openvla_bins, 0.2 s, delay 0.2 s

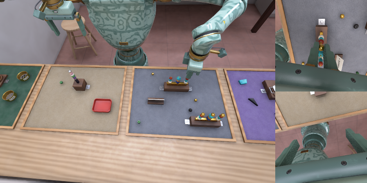R -292 -257 619, 5 49 87, -100 -3 7, 110. L 230 -78 639, 5 48 88, -27 85 -45, 12. Base. Camera 657, -5 -49 -87

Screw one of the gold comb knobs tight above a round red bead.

128 128 128 128 128 128 255 128 129 131 127 132 134 0 128 128 128
